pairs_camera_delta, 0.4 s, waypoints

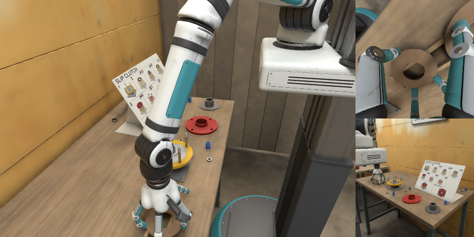R -41 283 640, 5 86 51, -94 -14 31, 98, tips 0 -60 146, 107 -35 134, 31 43 146, -34 47 147, -107 -35 134. Base. Camera 591, -4 -86 -51

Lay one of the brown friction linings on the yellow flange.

position x=-1 y=-10 z=-6 grip=-15 thumb thumb_x=+0 thumb_y=+6 thumb_z=-1 index index_x=-8 index_y=+3 index_z=+6 middle middle_x=-3 middle_y=-4 middle_z=-1 ring ring_x=+4 ring_y=-6 ring_z=+0 little little_x=+6 little_y=+2 little_z=+5
